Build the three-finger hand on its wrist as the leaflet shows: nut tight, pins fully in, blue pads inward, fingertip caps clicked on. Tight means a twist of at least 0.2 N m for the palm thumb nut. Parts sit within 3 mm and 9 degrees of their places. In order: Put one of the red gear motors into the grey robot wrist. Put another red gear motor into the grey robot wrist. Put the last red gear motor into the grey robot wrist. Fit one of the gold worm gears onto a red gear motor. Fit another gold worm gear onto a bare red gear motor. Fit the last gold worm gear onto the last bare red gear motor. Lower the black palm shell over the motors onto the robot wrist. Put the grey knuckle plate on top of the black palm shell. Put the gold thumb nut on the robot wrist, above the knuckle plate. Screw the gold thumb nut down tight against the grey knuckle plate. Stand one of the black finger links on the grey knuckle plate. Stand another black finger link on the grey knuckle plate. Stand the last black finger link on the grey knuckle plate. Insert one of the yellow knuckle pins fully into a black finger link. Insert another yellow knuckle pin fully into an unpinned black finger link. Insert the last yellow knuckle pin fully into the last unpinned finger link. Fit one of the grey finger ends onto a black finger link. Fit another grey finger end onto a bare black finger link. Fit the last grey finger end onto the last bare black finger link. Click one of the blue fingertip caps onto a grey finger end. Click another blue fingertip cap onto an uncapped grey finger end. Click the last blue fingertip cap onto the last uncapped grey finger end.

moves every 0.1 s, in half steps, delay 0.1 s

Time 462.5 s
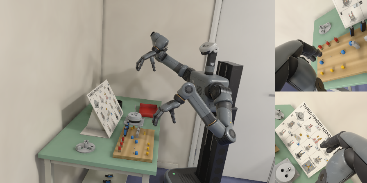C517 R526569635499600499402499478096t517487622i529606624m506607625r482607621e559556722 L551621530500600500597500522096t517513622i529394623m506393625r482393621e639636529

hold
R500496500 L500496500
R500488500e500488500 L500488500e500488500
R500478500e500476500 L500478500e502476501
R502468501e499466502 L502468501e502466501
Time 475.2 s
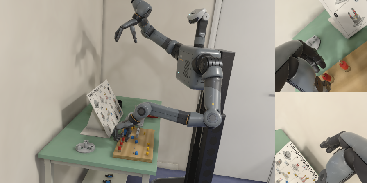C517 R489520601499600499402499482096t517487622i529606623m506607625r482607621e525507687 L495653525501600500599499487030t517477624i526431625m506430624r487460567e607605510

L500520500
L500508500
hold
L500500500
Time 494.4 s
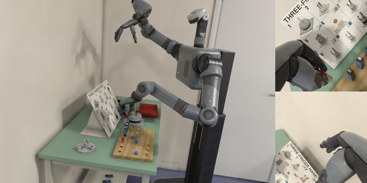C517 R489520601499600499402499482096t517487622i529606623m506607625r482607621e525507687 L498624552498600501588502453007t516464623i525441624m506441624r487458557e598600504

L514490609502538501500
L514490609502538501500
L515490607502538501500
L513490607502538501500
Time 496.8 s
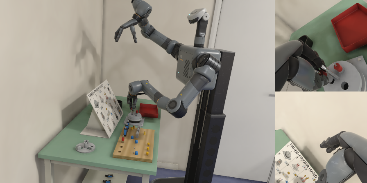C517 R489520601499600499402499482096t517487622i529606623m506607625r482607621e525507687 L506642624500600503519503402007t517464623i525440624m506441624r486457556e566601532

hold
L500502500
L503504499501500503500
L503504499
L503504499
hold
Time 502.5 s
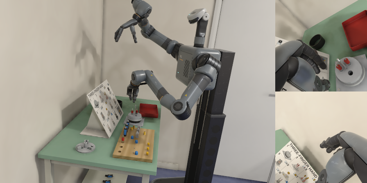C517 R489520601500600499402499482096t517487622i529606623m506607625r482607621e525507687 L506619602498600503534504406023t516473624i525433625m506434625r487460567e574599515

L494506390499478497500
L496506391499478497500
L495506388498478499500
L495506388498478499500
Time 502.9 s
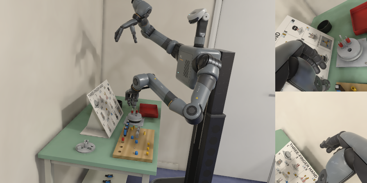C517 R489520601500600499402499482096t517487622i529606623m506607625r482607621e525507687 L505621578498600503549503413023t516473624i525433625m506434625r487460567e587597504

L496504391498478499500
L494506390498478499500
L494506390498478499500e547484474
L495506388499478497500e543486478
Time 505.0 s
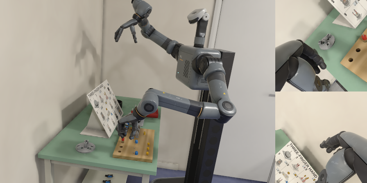C517 R489520601499600499402499482096t517487622i529606623m506607625r482607621e525507687 L502625488500600500590500457023t516473624i525433625m506434625r487460567e610585488

R506514490491500494500
R511524483487502490500e500508506
R517534474481502484500e501510509
R525542469475504477500e499516513
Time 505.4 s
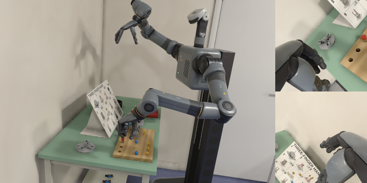C517 R491524598505600492402504483096t517487622i529606623m506607625r482607621e525509688 L502625488500600500590500457023t516473624i525433625m506434625r487460567e610585488

R532546463469506470500e499522514
R540550458465510462500e499526519
R551552454460514454500e499530519
R558546452456520444500e502532522
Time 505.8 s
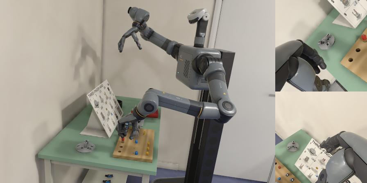C517 R499534588527591469404524485096t517487622i529606623m506607625r482607621e525514692 L502625488500600500590500457023t516473624i525433625m506434625r487460567e610585488

R563538450453528434500e503536525
R563524450451536422500e505538526
R558508452451544412500e509536527 L500498500
R546486456451550403500e511536526
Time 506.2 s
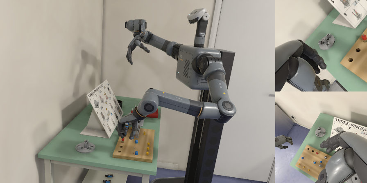C517 R513540576554552434425565489096t517487622i529606623m506607625r482607621e526521696 L502625488500600500590500457023t516473624i525433625m506434625r487460567e610585488

R528464457454556393500e508536523
R503446465457560386500e511526522
R481432471459560382500e510520517
R459418479462558379500e506516511
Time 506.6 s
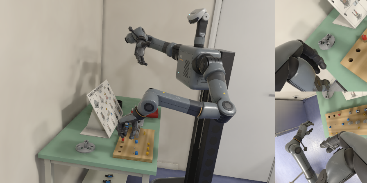C517 R517529567534486407488597481096t517487622i529606623m506607625r482607621e528527701 L502625488500600500590500457023t516473624i525433625m506434625r487460567e610585488

R441410487463556377500e502512505
R431406496463552377500e501506503
R428408503463546377500e500496496
R430412509465538378500
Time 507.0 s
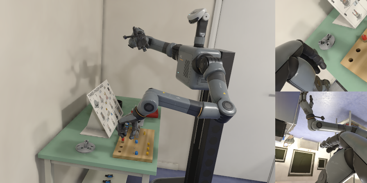C517 R502509565468460414554567449096t517487622i529606623m506607625r482607621e528527701 L502625488500600500590500457023t516473624i525433625m506434625r487460567e610585488

R434422510465534378500
R442438511465530376500
R450458512467526377500
R460478510469526378500e492492488
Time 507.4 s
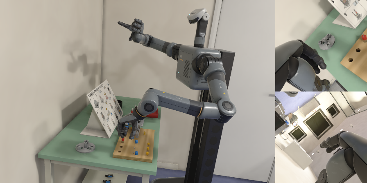C517 R487495567425494434566490426096t517487622i529606623m506607625r482607621e527523699 L502624488500600500590500457023t516473624i525433625m506434625r487460567e610585488

R468502504474526377500e486500481
R475534497479526380500e480508475
R478568489491528389500e472522467
R481602484506526405500e464542455
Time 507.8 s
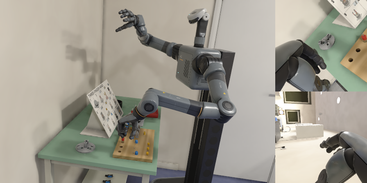C517 R480501568434551445515437424096t517487622i529606623m506607625r482607621e523525694 L502624488500600500590500457023t516473624i525433625m506434625r487460567e610585488

R485630479521520426500e460562445
R487642480530512447500e462582439
R494642483534504464500e471592439
R503636488535496473500e482590443
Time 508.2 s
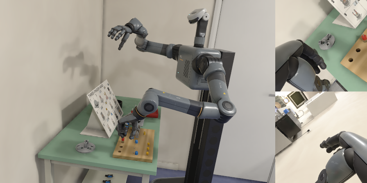C517 R478531565463585463475453415096t517487622i529606623m506607625r482607621e516541682 L502625488500600500590500457023t516473624i525433625m506434625r487460567e610585488

R512622492531492476500e492586449
R519612495528490479500e499584448
R525600497527488481500e506578453
R527588498523488481500e510566459
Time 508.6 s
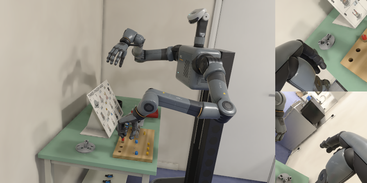C517 R481557564481596482475478406096t517487622i529606623m506607625r482607621e515560671 L502625488500600500590500457023t516473624i525433625m506434625r487460567e610585488

R528576500519488484500e512558464
R527564502517488485500e514550469
R527552502514488486500e514542471
R523540501511490489500e513534477
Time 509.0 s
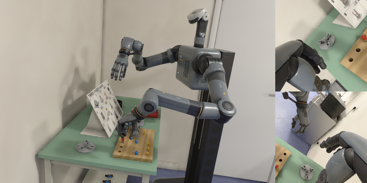C517 R487573564494600495482494402096t517487622i529606623m506607625r482607621e518571664 L502624488500600500590500457023t516473624i525433625m506434625r487460567e610585488

R517530500507492492500e511526483
R513520501505494493500e507516488
R508512501e504508495
Re501502498
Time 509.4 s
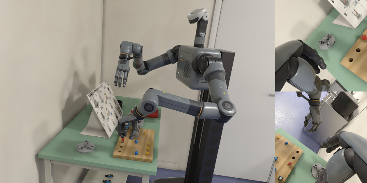C517 R491579564500600500487500401096t517487622i529606623m506607625r482607621e520575662 L502625488500600500590500457023t516473624i525433625m506434625r487460567e610585488

hold
hold
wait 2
Rr501490501
Rr504458495
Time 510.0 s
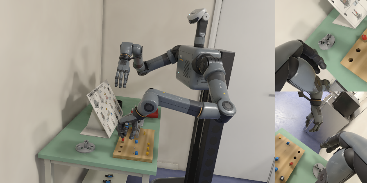C517 R491580564500600500487500401096t517487622i529606623m506607625r482605621e520575662 L502625488500600500590500457023t516473624i525433625m506434625r487460567e610585488

Rr505437468
Rr504449449
Rr501477454
hold
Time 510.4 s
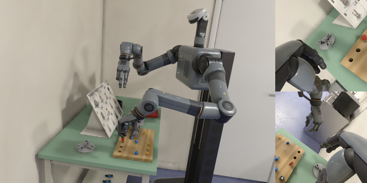C517 R491580564500600500487500401096t517487622i529606623m506607625r487540575e520575662 L502624488500600500590500457023t516473624i525433625m506434625r487460567e610585488

Rr500500492
hold
R500504500t500506502i499494501m500494500
R501508496t500511502i499489501m500488500
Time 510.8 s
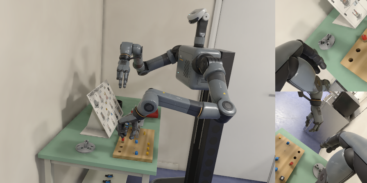C517 R491580564500600500487500401096t517488622i529604624m506606625r487540567e520575662 L502624488500600500590500457023t516473624i525433625m506434625r487460567e610585488

R503518493t500512501i499489501m500488500
R503530486t500511500i499488500m500488500
R503542482t500510500i499488500m500488500
R504552478t500512500i499489500m500488500
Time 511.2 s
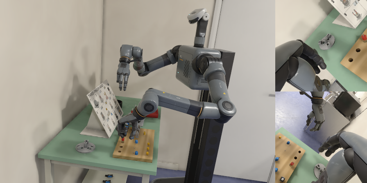C517 R491586562500600500487500401069t517503624i527588625m506590625r487540567e521577661 L502624488500600500590500457023t516473624i525433625m506434625r487460567e610585488

R506562474t500513500i499489500m500488500
R507566471t500511500i499488500m500488500
R507570471500500500500t500510500i499488500m500488500
R506570470t500509500i499494500m500495500
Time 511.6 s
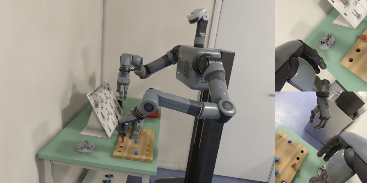C517 R493600556500600500487500401040t517517624i526573625m506574625r487540567e524582658 L502624488500600500590500457023t516473624i525433625m506434625r487460567e610585488

R506570468t500503500i500496500m500495500
R508572469t500506499i500494499m500495499r500500499
R507572471t500501500i500499500m500498500
R506570470t500506499i500497499m500497499
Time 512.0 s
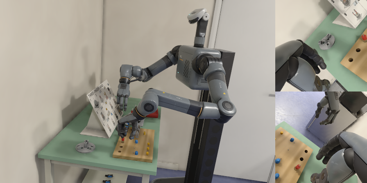C517 R494616549500600500488500401028t517523623i525567624m506569624r487540566e527586654 L502624488500600500590500457023t516473624i525433625m506434625r487460567e610585488

R506570470t500501500i500502500m500501500
R507570471r500500501
R507568473
R507562473
